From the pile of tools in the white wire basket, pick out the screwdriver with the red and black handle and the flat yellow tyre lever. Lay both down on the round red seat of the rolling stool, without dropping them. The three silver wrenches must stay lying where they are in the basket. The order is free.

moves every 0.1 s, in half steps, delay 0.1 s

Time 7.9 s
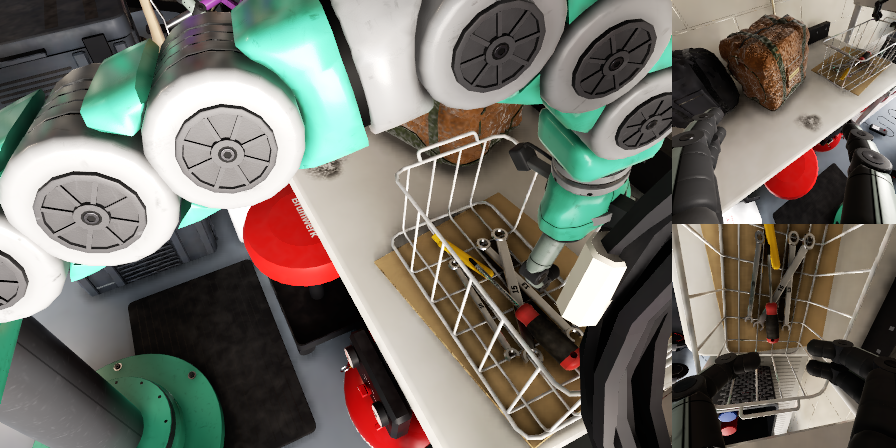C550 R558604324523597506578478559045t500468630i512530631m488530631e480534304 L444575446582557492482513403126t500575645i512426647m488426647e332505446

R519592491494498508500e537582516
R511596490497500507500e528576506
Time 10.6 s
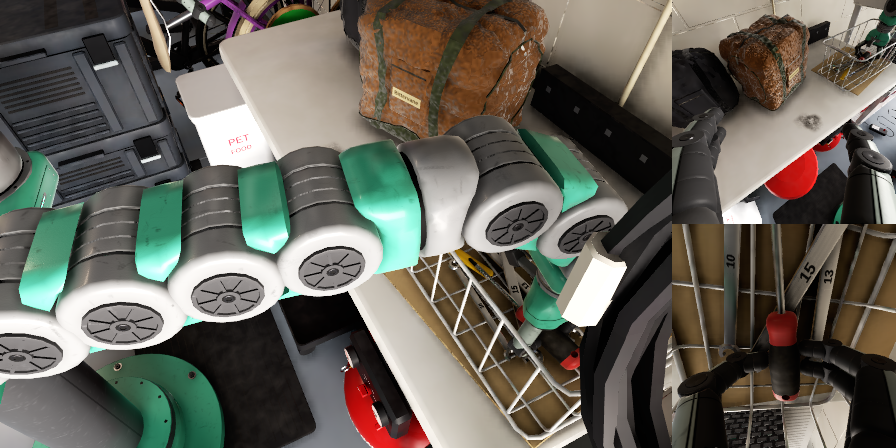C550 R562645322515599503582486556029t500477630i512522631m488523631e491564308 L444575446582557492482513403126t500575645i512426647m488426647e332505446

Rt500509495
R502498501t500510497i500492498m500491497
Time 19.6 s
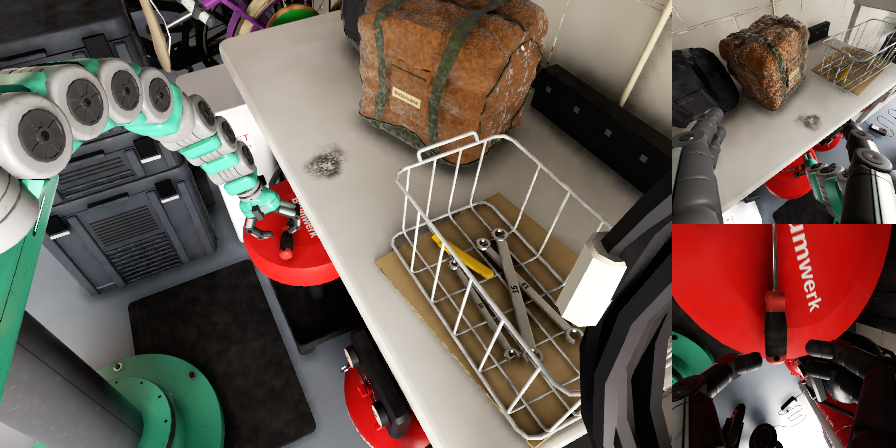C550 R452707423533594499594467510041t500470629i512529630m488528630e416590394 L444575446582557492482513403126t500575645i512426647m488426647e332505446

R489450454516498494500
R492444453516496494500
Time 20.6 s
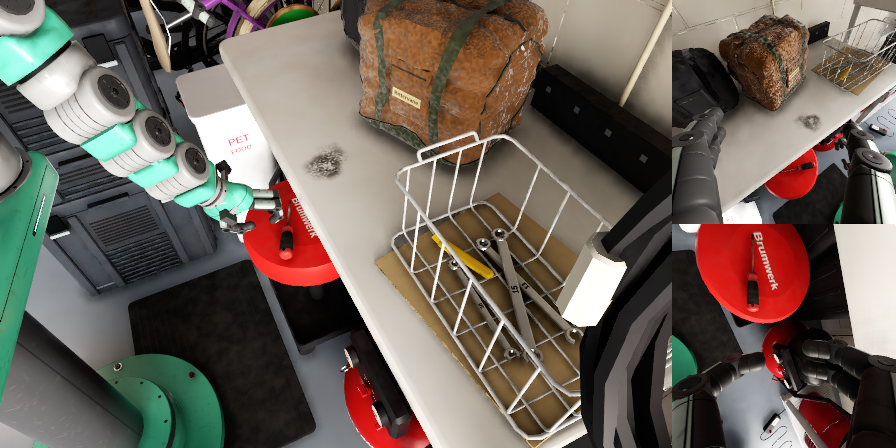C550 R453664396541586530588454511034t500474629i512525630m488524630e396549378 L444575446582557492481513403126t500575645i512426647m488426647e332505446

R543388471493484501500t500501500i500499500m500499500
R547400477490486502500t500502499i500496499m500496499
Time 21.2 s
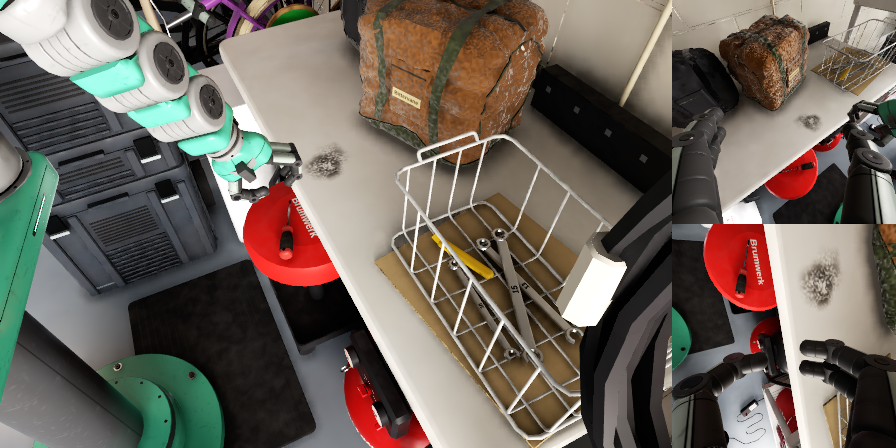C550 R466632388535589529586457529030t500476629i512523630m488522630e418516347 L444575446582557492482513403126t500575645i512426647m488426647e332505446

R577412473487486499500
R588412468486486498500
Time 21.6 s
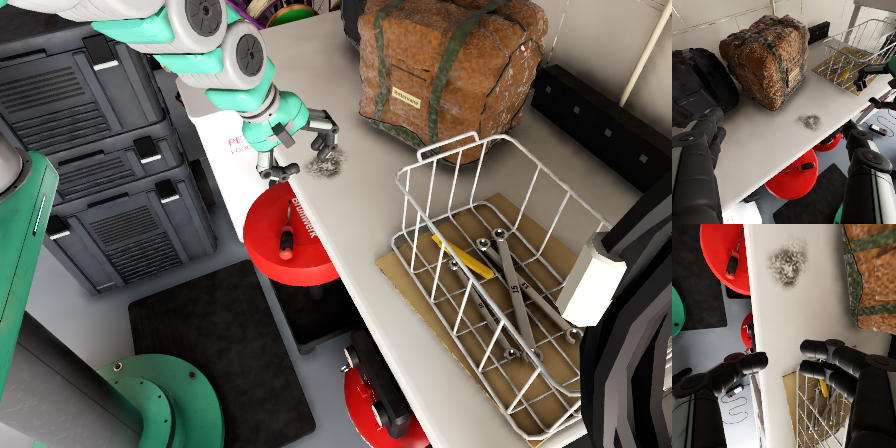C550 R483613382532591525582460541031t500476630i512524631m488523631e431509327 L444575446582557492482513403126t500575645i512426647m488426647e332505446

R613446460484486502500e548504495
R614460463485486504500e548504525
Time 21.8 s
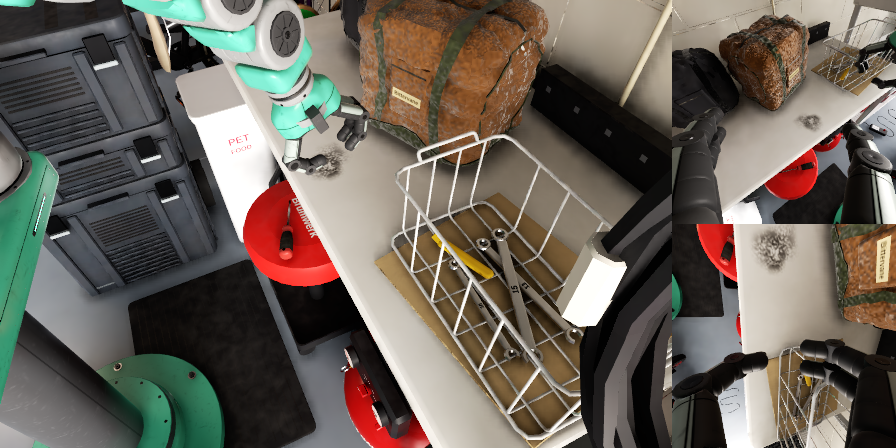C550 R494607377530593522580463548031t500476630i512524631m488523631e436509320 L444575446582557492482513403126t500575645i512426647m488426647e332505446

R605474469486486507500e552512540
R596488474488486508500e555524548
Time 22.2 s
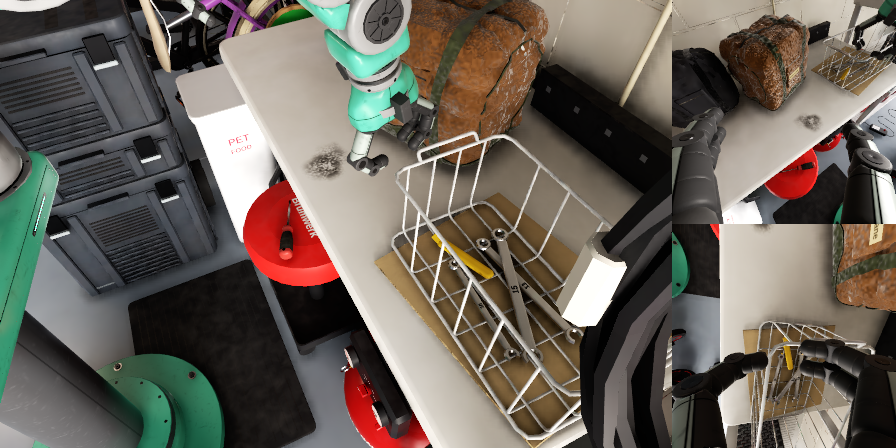C550 R515602370521596517576473559031t500476630i512524631m488523631e448513326 L444575446582557492482513403126t500575645i512426647m488426647e332505446

R565522487493490510500e562552538
R560524487493492510500e565558531
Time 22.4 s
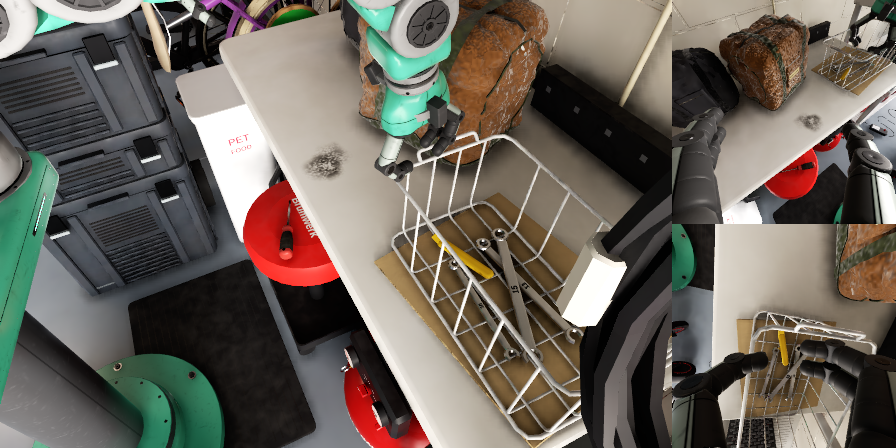C550 R522604368516598515575478563031t500476630i512524631m488523631e455517331 L444575446582557492482513403126t500575645i512426647m488426647e332505446

R555536485495492511500e567566521
R545554487496494514500e568576510
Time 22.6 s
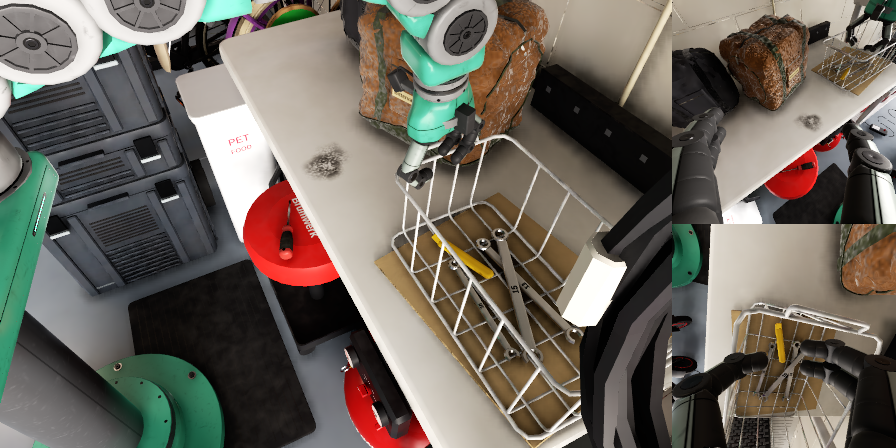C550 R528607366510599513574483566031t500476630i512524631m488523631e461523334 L444575446582557492482513403126t500575645i512426647m488426647e332505446

R541568487498496514500e569588502
R530582487500498515500e564592493
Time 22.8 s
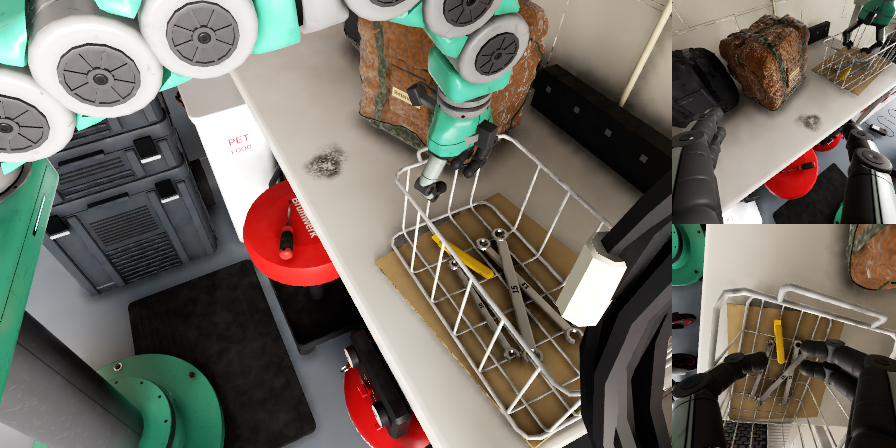C550 R533613365505599512573488567031t500476630i512524631m488523631e469531335 L444575446582557492482513403126t500575645i512426647m488426647e332505446

R517594490501498513500e552592490
R510596491502500512500
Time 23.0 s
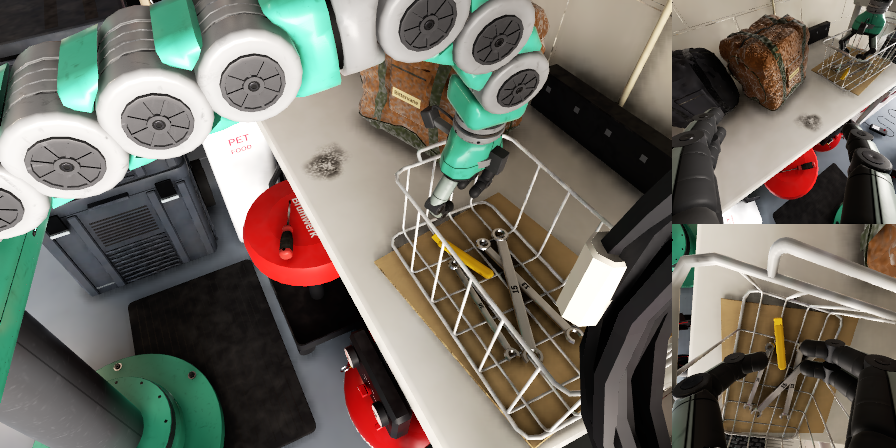C550 R536622363499599512573493568031t500476630i512524631m488523631e476542335 L444575446582557492482513403126t500575645i512426647m488426647e332505446

R505592493500500509500
R506570496500500504500
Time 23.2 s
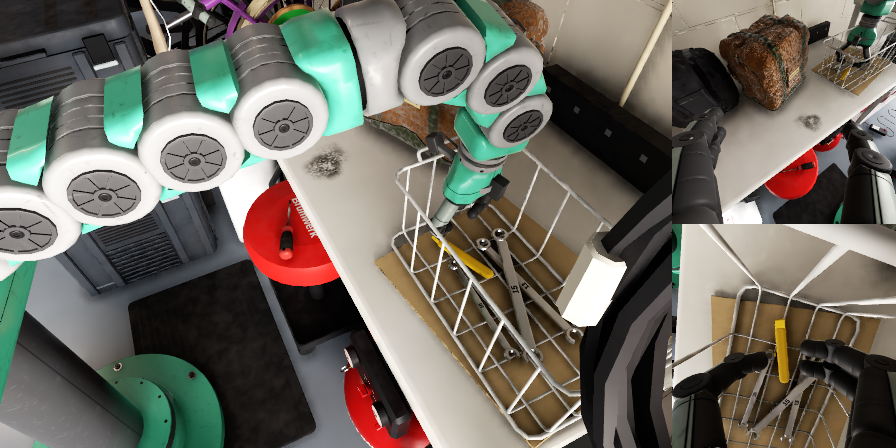C550 R536632363495599512573496568031t500476630i512524631m488523631e480552334 L444575446582557492482513403126t500575645i512426647m488426647e332505446

R503556499
R501532498
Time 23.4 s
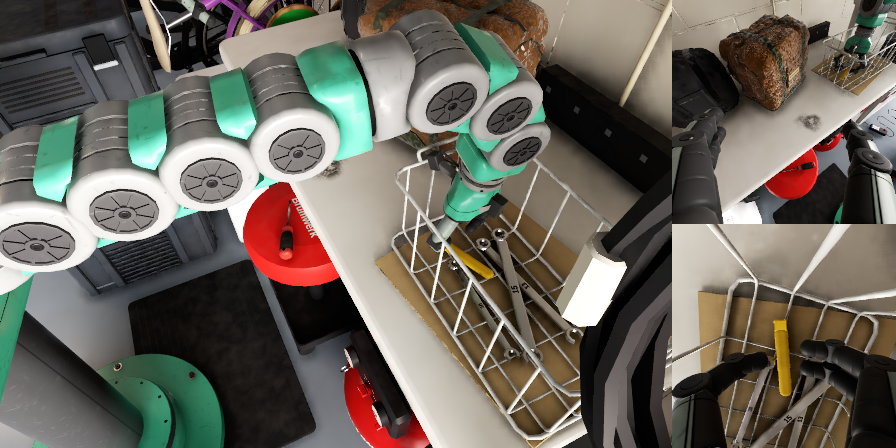C550 R537640362493599512573497568031t500476630i512524631m488523631e483558334 L444575446582557492482513403126t500575645i512426647m488426647e332505446

R500510500
hold
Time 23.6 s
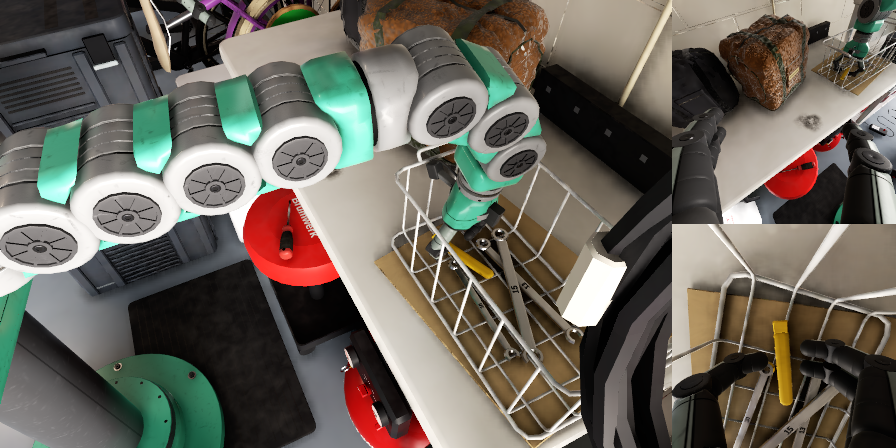C550 R537643362493599512573497568031t500476630i512524631m488523631e483561334 L444575446582557492482513403126t500575645i512426647m488426647e332505446

hold
hold
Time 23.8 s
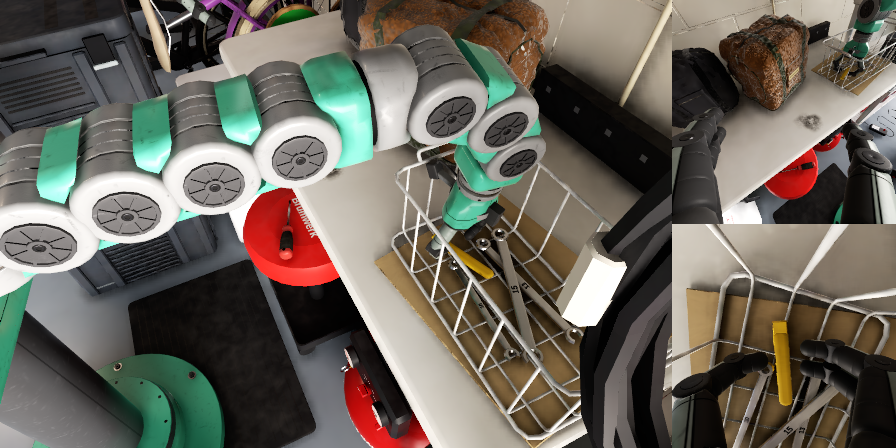C550 R537642362493599512573497568031t500476630i512524631m488523631e483560334 L444575446582557492482513403126t500575645i512426647m488426647e332505446

R498504499
R498508499500498500500
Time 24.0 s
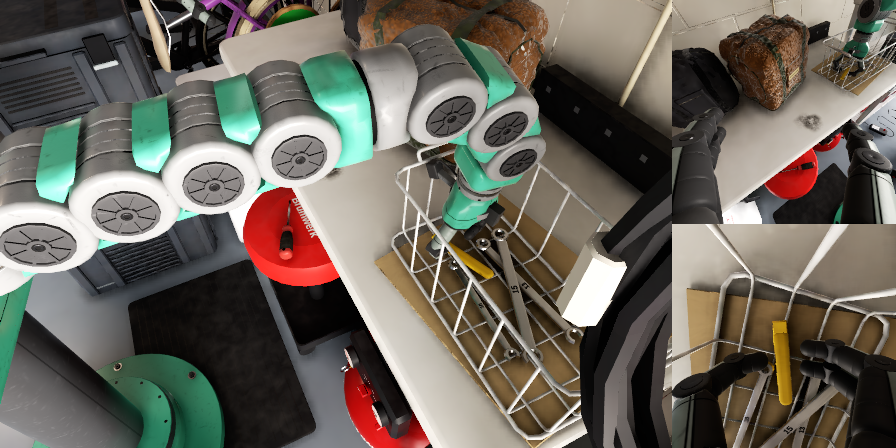C550 R537642362493599512573497568031t500476630i512524631m488523631e483560334 L444575446582557492482513403126t500575645i512426647m488426647e332505446

R496510498500496500500
R496512498500496500500
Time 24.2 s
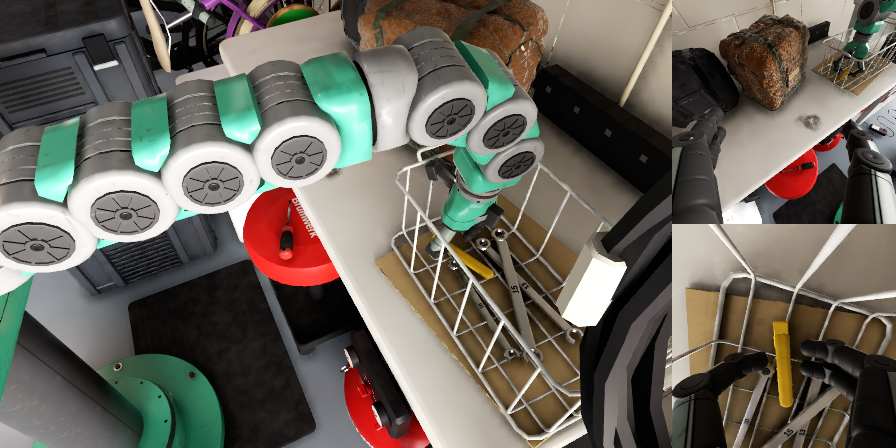C550 R536643362493599512572497569031t500476630i512524631m488523631e483560334 L444575446582557492482513403126t500575645i512426647m488426647e332505446

R497512501
R499512502500498500500
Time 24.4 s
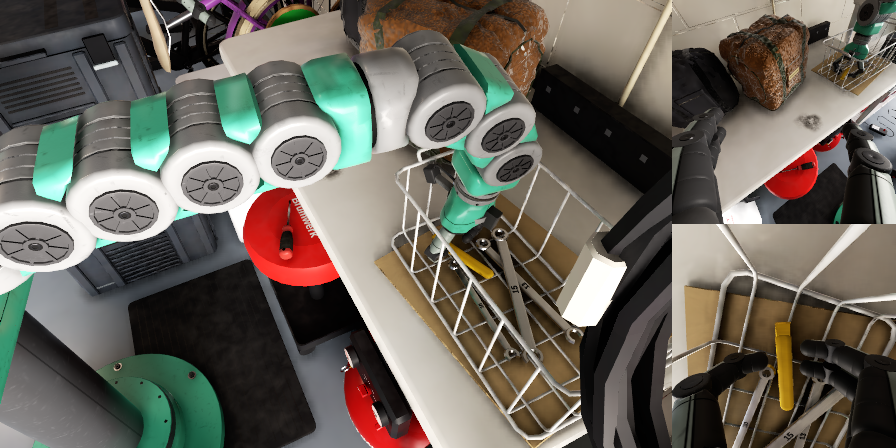C550 R536645362493599512571497570031t500476630i512524631m488523631e483560334 L444575446582557492482513403126t500575645i512426647m488426647e332505446

R500512500
R498512499
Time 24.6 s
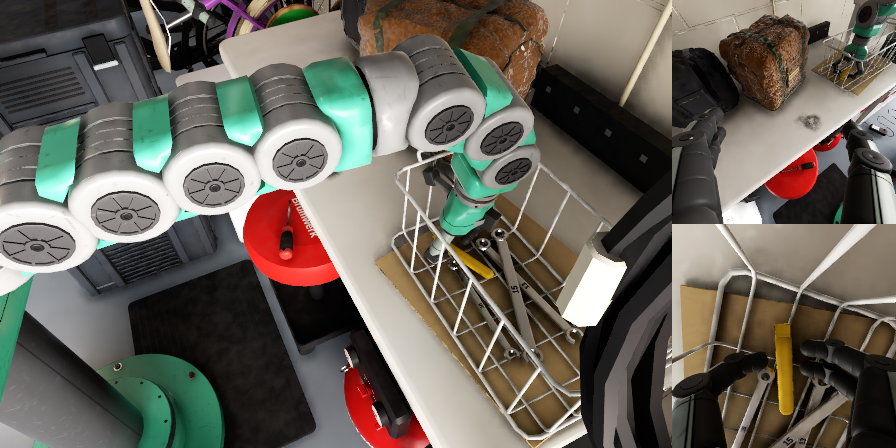C550 R536646362493599512571497570031t500476630i512524631m488523631e483561334 L444575446582557492482513403126t500575645i512426647m488426647e332505446

R498512499
R500512500
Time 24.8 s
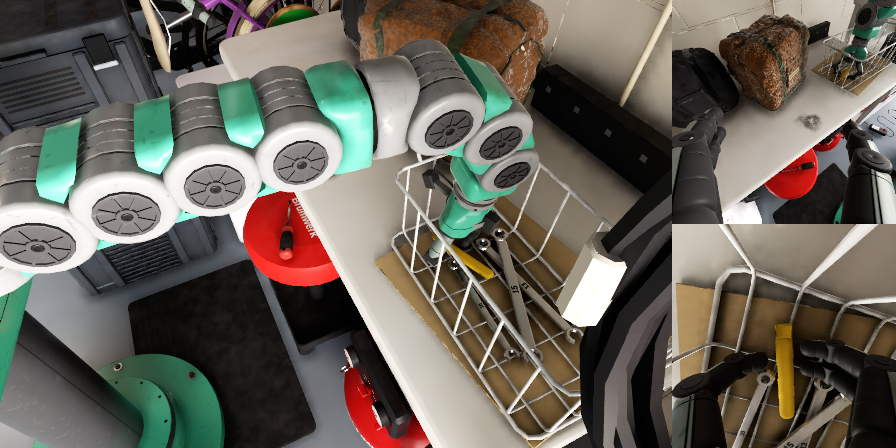C550 R536647362493599512571496570031t500476630i512524631m488523631e483562334 L444575446582557492482513403126t500575645i512426647m488426647e332505446

R500512500
R500500500
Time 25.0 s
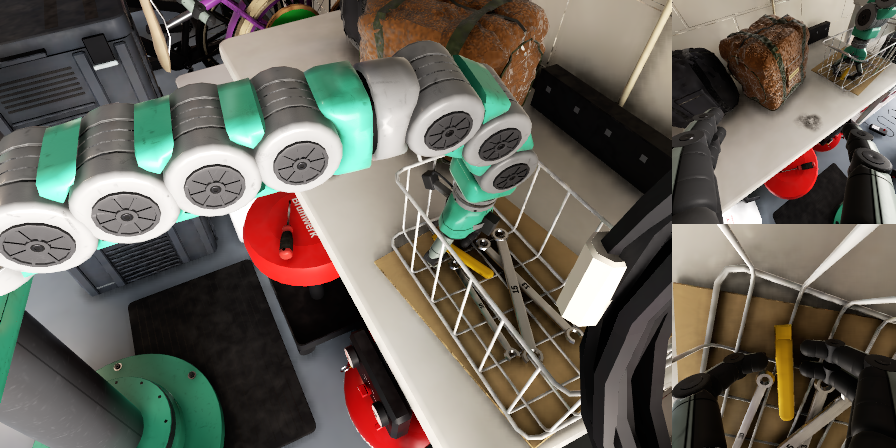C550 R536648362493599512571496570030t500476629i512524631m488523630e483562334 L444575446582557492482513403126t500575645i512426647m488426647e332505446

hold
hold
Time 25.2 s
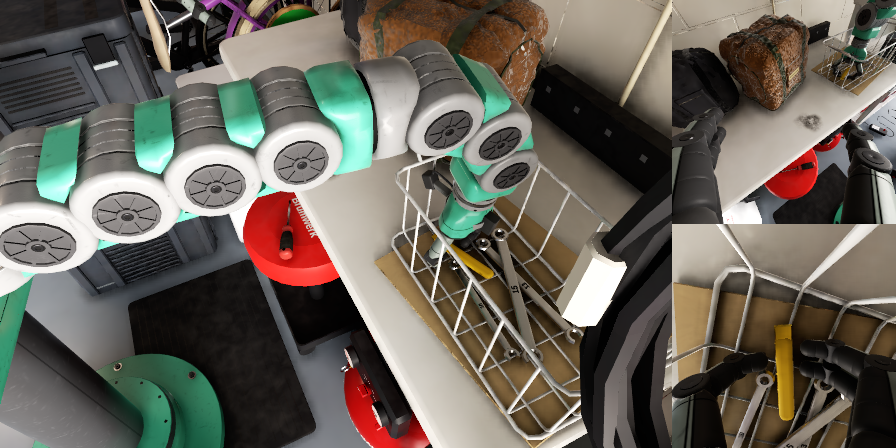C550 R536647362493599512571496570031t500475629i512524631m488523630e483562335 L444575446582557492482513403126t500575645i512426647m488426647e332505446

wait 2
Rm500501501
Rt500504500i500496500m500497501
Rt500505500i500495500m500495500
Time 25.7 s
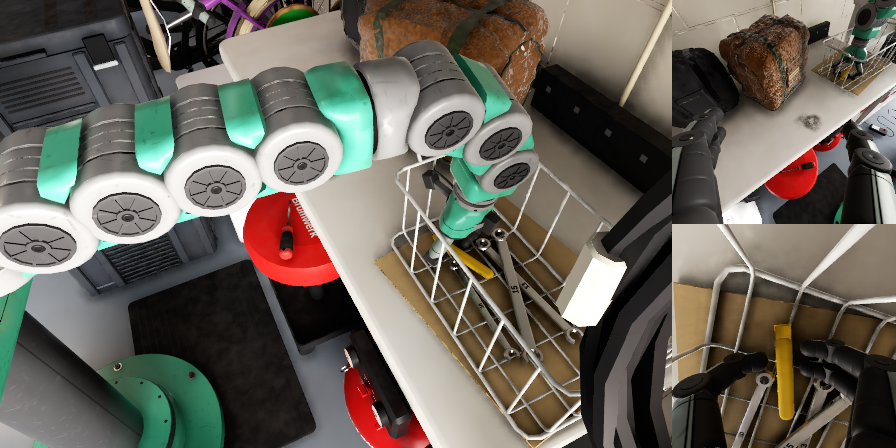C550 R536647362493599512571496570031t500476629i512524631m488523630e483562334 L444575446582557492482513403126t500575645i512426647m488426647e332505446

R498502499i500495500
Rt500503500i500495500m500495500
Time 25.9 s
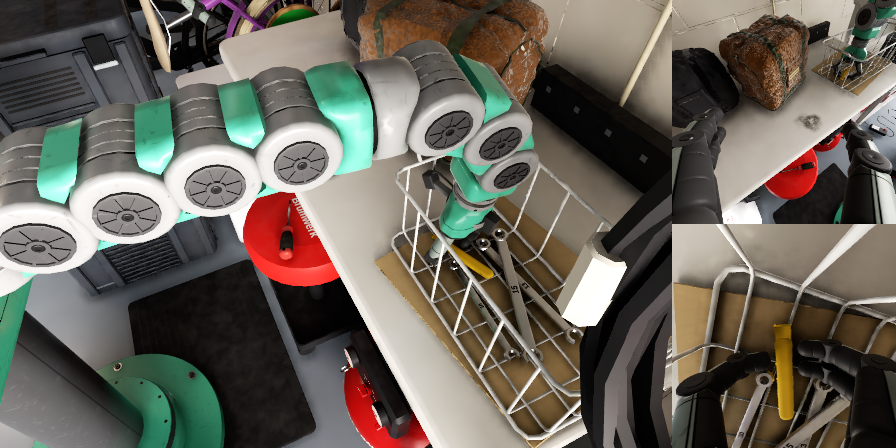C550 R536647362493599512571496570024t500479629i512520631m488521630e483562334 L444575446582557492482513403126t500575645i512426647m488426647e332505446

Rt500502500i500495500m500496501
Rt500502500i500495500m500496501
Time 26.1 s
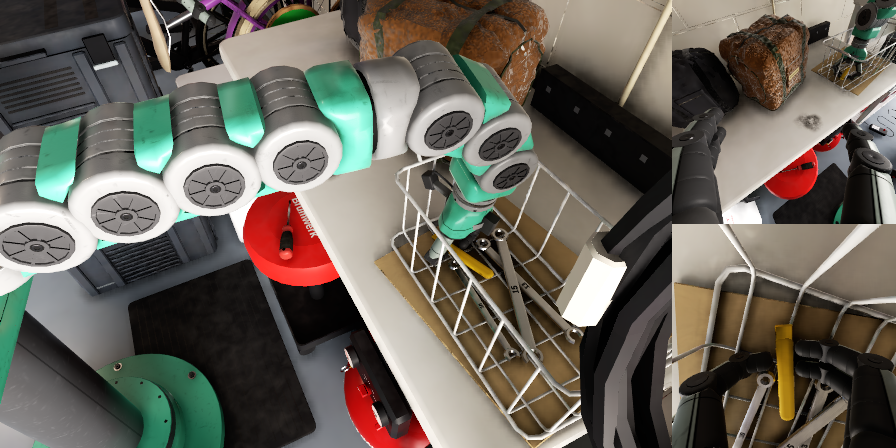C550 R536647362493599512571496570020t500480629i512518631m488518630e483562334 L444575446582557492482513403126t500575645i512426647m488426647e332505446

Rt500503500i500495500m500496501
Rt500504500i500495500m500495501
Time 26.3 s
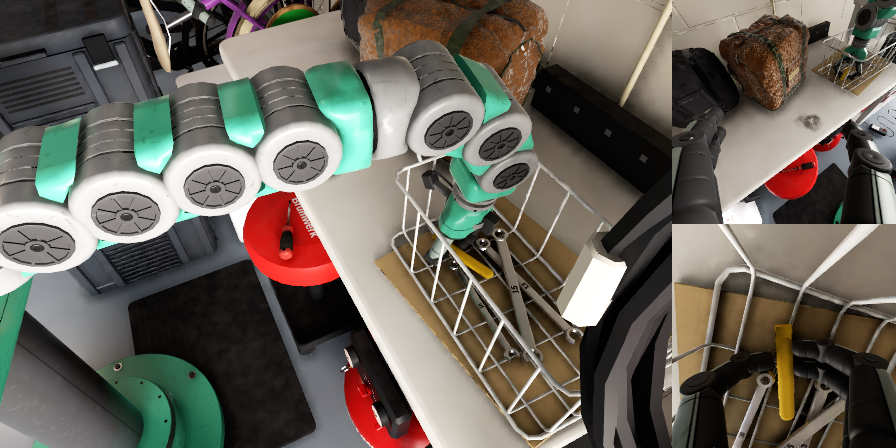C550 R536647362493599512571496570017t500482630i512515631m488516630e483562334 L444575446582557492482513403126t500575645i512426647m488426647e332505446

Rt500504500i500495500m500495500
Rt500501500i500498500m500495500
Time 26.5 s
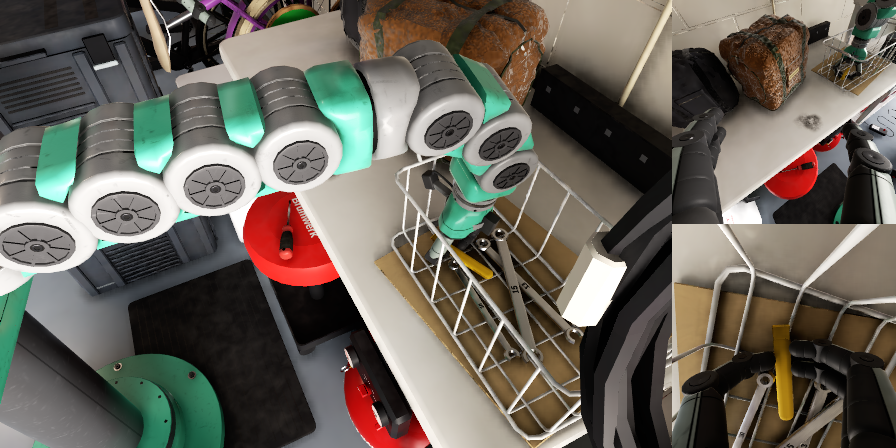C550 R536647362493599512571496570013t500483630i512513631m488514630e483562334 L444575446582557492482513403126t500575645i512426647m488426647e332505446

Rt500502498i500497498m500498499
hold
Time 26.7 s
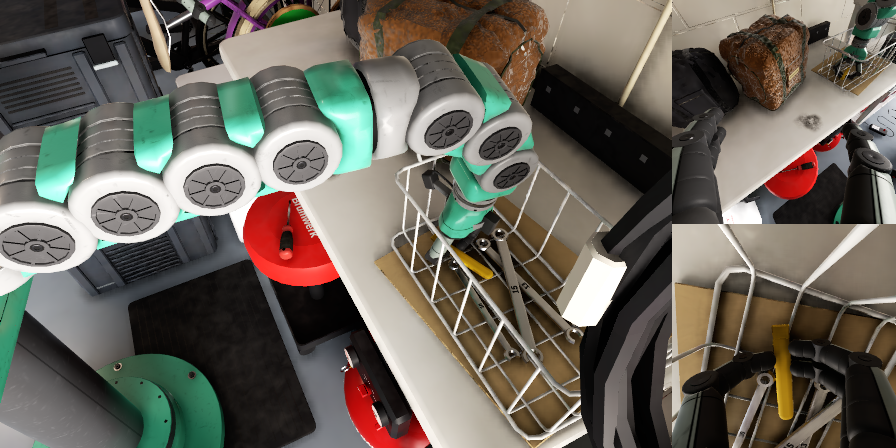C550 R536647362493599512571496570012t500483630i512512632m488513631e483562334 L444575446582557492482513403126t500575645i512426647m488426647e332505446

Rt500504498i500496498m500497499
R500504500
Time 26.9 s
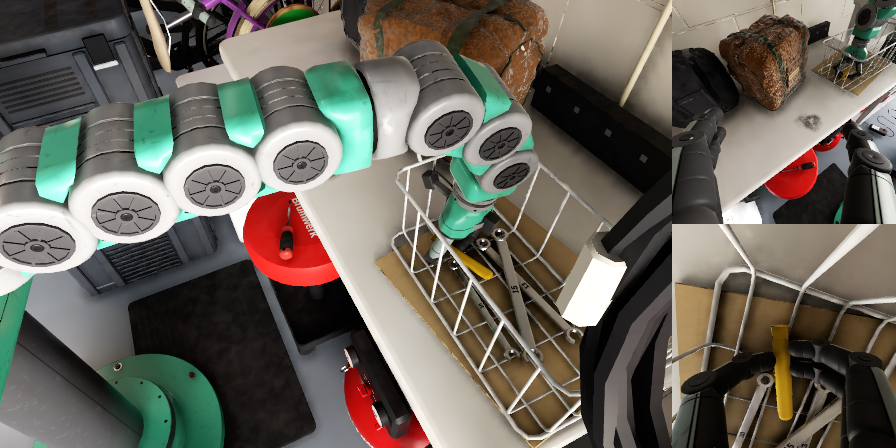C550 R536647362493599512571497570012t500483629i512512631m488513630e483562334 L444575446582557492482513403126t500575645i512426647m488426647e332505446

R500502500
R500492500
R500474500
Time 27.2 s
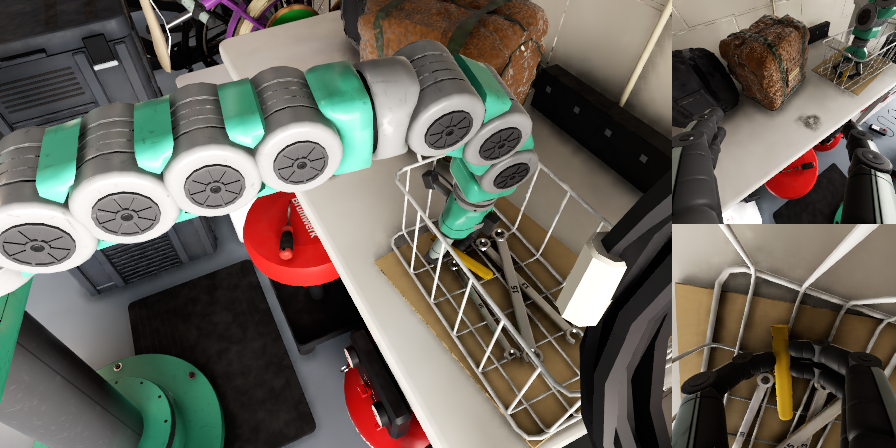C550 R536647362493599512571497570012t500483629i512512631m488513630e483562334 L444575446582557492482513403126t500575645i512426647m488426647e332505446

R504446500502500496500
R507422499503500493500
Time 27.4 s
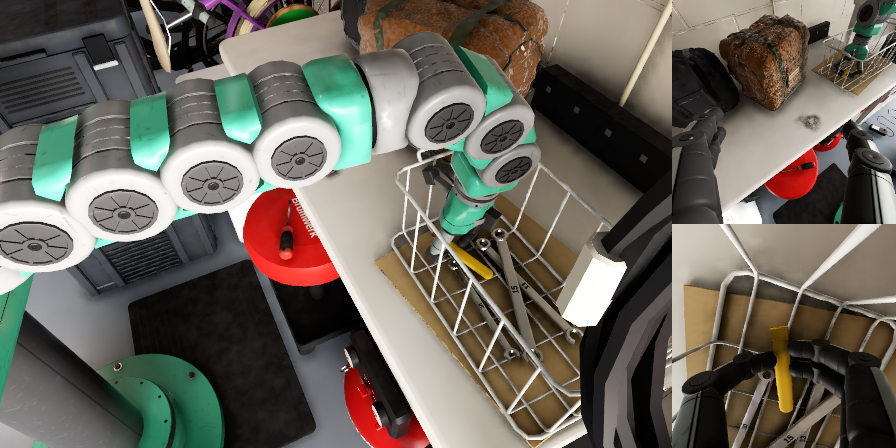C550 R536644362493599512571496570011t500484629i512511631m488512631e483560334 L444575446582557492482513403126t500575645i512426647m488426647e332505446

R510400498503502488500
R510384498503502484500
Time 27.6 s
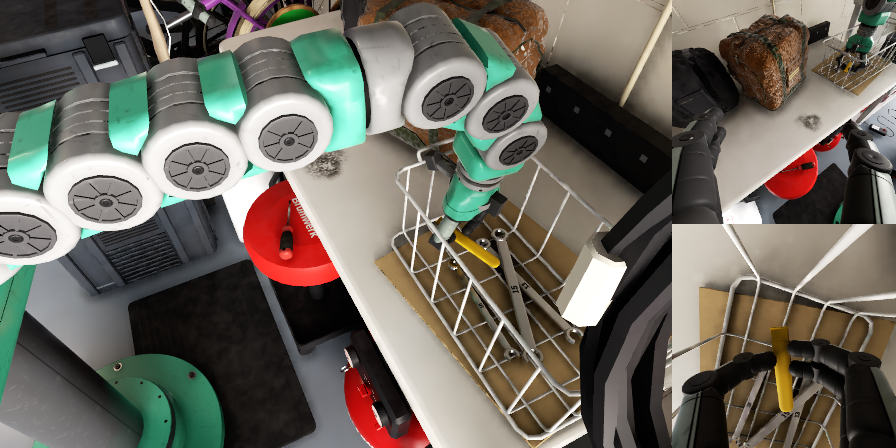C550 R537635362497599513571493570011t500484629i512511631m488512631e481554333 L444575446582557492482513403126t500575645i512426647m488426647e332505446

R502374496504502482500
R493380495503502484500
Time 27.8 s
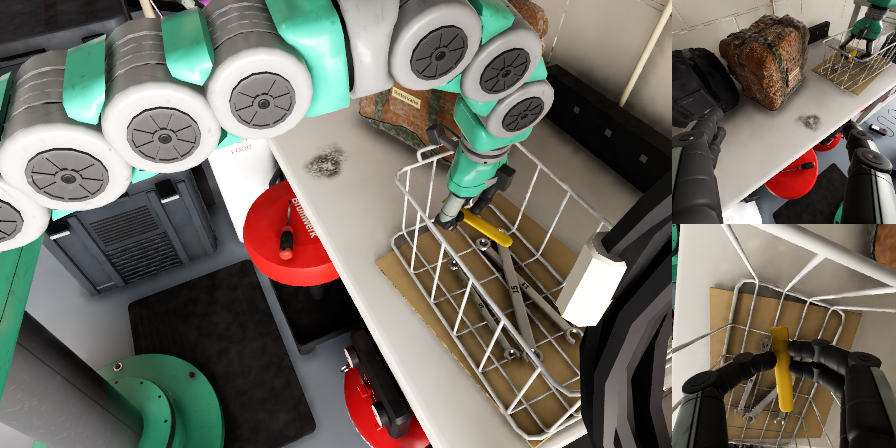C550 R538621362504599514571487570011t500484629i512511631m488512631e478544332 L444575446582557492482513403126t500575645i512426647m488426647e332505446

R489390495500502485500
R486408496501502487500
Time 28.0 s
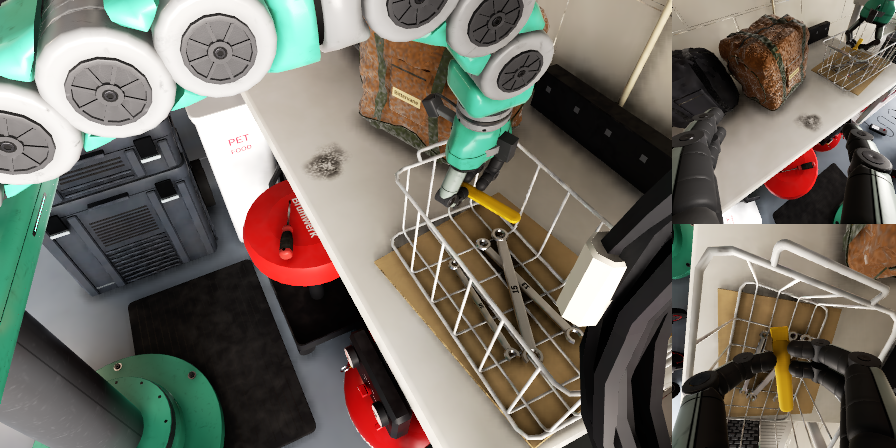C550 R537608361510598515570482569011t500484629i512511631m488512631e473532330 L444575446582557492482513403126t500575645i512426647m488426647e332505446

R486434496501502492500
R491454496500502496500
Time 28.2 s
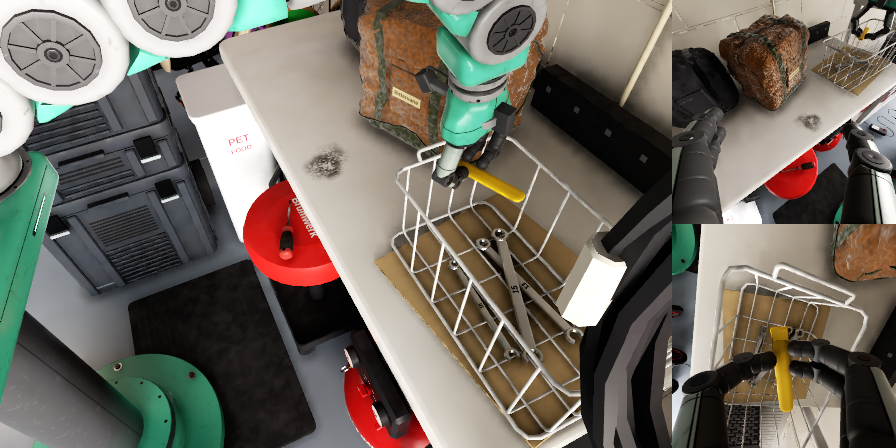C550 R536599361514598516570479568011t500484629i512511631m488512631e468524329 L444575446582557492482513403126t500575645i512426647m488426647e332505446

R496482498
hold
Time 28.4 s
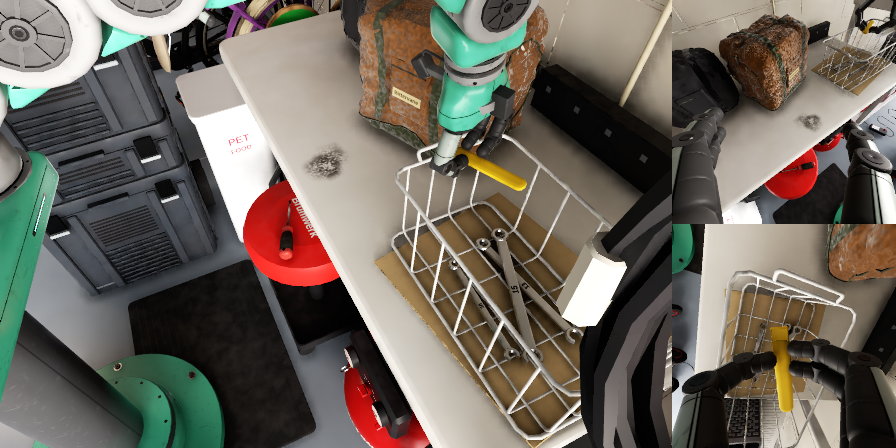C550 R535596361516598515570478568011t500484629i512511631m488512631e465519328 L444575446582557492482513403126t500575645i512426647m488426647e332505446

R500502500500500500500
hold
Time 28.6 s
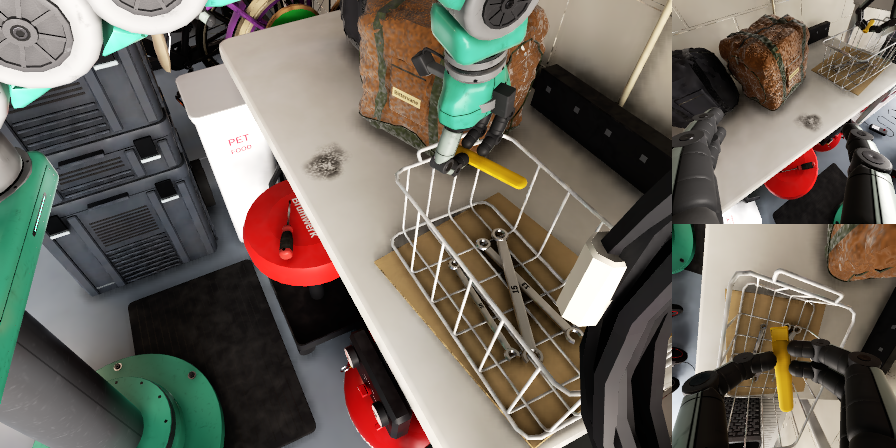C550 R535595361516598515570478568011t500484629i512511631m488512631e465519328 L444575446582557492482513403126t500575645i512426647m488426647e332505446

R494500504501500498500
R477502512502502496500
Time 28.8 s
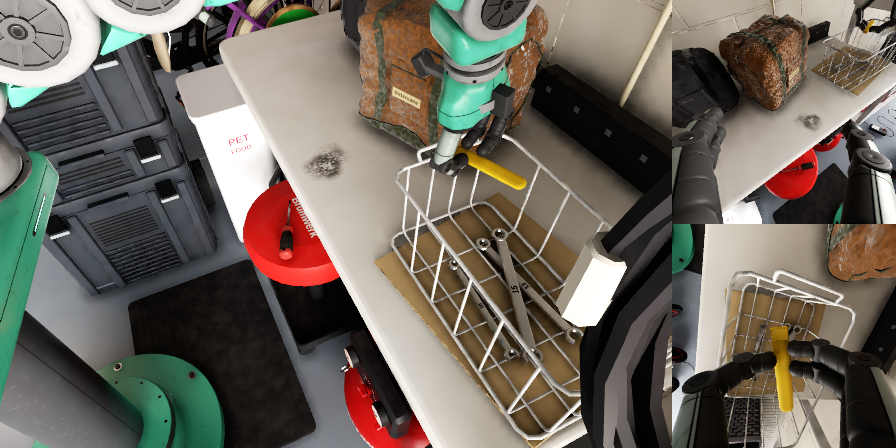C550 R535596361516598515570478568011t500484629i512511631m488512631e465519328 L444575446582557492482513403126t500575645i512426647m488426647e332505446

R454502521502504494500
R429504532505504493500
